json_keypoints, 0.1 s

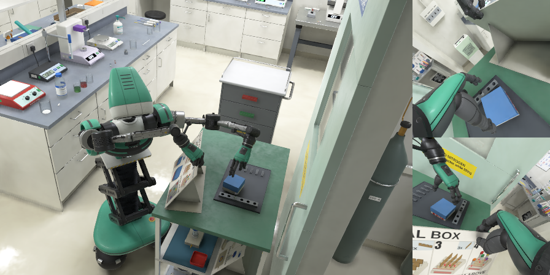R 522 172 255, -6 15 -99, 87 49 3, 0, tips 12 40 123, 24 51 125, 7 54 126, -10 43 56, -22 41 51. L 553 416 151, -1 -1 -100, -47 88 -1, 96, tips 15 12 123, 24 -106 124, 7 -106 125, -10 -40 66, -21 -39 59. Base. Camera 1619 -602 1386, -65 48 -58, 54 84 9
{"right": {"points": [529.1, 153.4, 373.4, 513.7, 166.6, 254.7, 531.1, 176.5, 255.2], "thumb": [12.1, 39.8, 122.9], "index": [24.3, 50.5, 124.6], "middle": [7.3, 54.1, 126.2], "ring": [-10.4, 43.0, 55.8], "little": [-21.9, 41.5, 50.8]}, "left": {"points": [554.2, 417.6, 270.8, 525.7, 467.0, 150.3, 580.0, 364.5, 151.2], "thumb": [14.7, 12.4, 122.8], "index": [23.8, -105.7, 124.3], "middle": [6.8, -106.2, 125.5], "ring": [-9.8, -40.1, 66.3], "little": [-21.0, -39.3, 59.4]}, "base": [0.0, 0.0, 0.000]}

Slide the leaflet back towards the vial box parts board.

{"right": {"points": [529.1, 152.8, 373.7, 514.1, 166.8, 255.1, 531.5, 176.6, 255.7], "thumb": [24.1, 69.8, 106.9], "index": [19.1, 35.0, 117.0], "middle": [3.9, 33.5, 113.3], "ring": [-10.7, 43.4, 55.6], "little": [-21.5, 41.5, 50.7]}, "left": {"thumb": [14.7, 12.6, 122.7], "index": [23.8, -105.5, 124.0], "middle": [6.7, -105.9, 125.5], "ring": [-9.8, -40.2, 65.9], "little": [-21.2, -39.4, 59.3]}, "base": [0.1, 0.0, 0.000]}
